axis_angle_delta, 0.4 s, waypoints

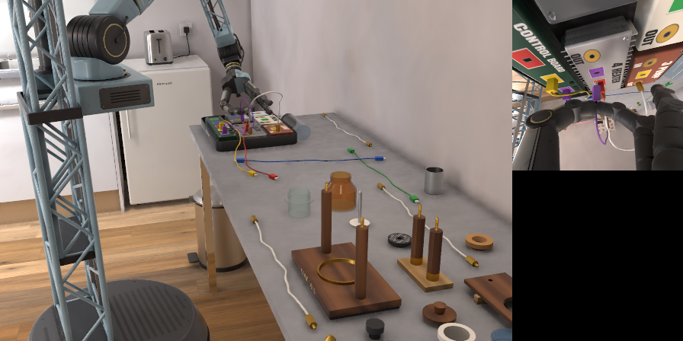R 583 192 108, -16 -68 -71, 90 -39 18, 0, tips 0 -13 158, 30 99 175, 0 6 160, -30 105 172. Base. Camera -250 -1659 599, 40 85 -33, 90 -44 -3

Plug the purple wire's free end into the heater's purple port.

position: 0.3 0.1 -0.4; rotation: -0.01 0.02 -1.00 17.7; thumb: 0.0 0.7 -0.5; index: 0.0 0.0 0.0; middle: 0.0 -1.2 -0.7; ring: 0.0 0.3 -0.2
base: 0.0 0.0 0.0
